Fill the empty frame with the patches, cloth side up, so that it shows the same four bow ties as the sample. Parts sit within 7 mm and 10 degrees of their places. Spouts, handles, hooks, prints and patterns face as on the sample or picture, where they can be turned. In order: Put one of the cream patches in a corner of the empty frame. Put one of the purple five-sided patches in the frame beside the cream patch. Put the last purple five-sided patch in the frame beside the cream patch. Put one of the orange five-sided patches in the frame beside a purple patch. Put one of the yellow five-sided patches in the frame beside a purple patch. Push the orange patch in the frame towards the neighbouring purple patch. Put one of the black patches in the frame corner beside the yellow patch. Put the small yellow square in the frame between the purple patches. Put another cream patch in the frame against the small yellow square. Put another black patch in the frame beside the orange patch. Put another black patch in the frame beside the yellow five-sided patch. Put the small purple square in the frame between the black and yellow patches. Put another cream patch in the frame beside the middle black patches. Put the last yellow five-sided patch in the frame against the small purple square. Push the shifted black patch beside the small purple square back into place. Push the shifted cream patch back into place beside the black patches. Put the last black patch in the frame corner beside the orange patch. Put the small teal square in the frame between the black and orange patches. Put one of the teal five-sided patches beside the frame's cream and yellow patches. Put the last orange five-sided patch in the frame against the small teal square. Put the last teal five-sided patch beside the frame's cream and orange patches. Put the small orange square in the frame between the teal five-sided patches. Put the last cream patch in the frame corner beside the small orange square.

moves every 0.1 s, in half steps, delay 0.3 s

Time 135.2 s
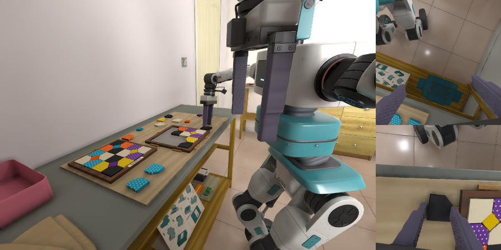C520 R529595484491599486446483418046e594519539 L530532325500600500503500400128e570498271

R502508501500500500467
hold
hold
hold
hold
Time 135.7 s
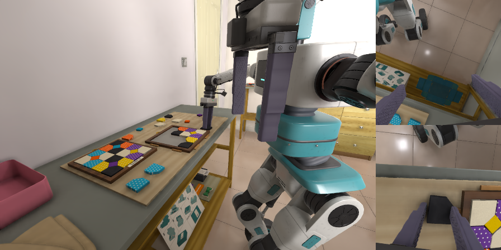C520 R529596484490598485446482418046e595519539 L530532325500600500503500400128e570498271

hold
hold
hold
R504506505504502498493
R504496505504502498504
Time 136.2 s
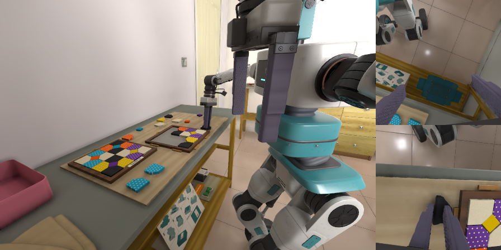C520 R528595484489598484446481418019e595519539 L530532325500600500503500400128e570498271

R498480496501500498500
R488458486
R470446469497498500500
R455452453493496503500
R442470440492496504500
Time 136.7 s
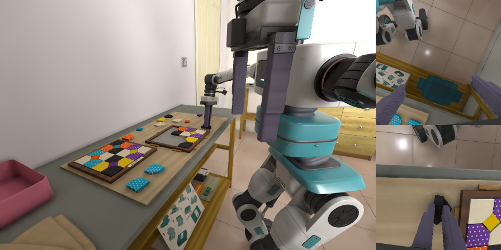C520 R528591484490598486446482418014e593519539 L530532325500600500503500400128e570498271

R434488431491496506500
R429498427491494506500e411476476
R429500427491494506500e413476470
R429500427491496506500
R430500426490496507500
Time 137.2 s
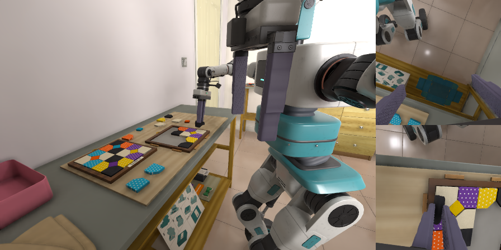C520 R514583468488597479449476417015e571513536 L530532325500600500503500400128e570498271

R432500430490496507500
R437500436491496506500
R449502447494496505500
R465510463495496504500
R479510481
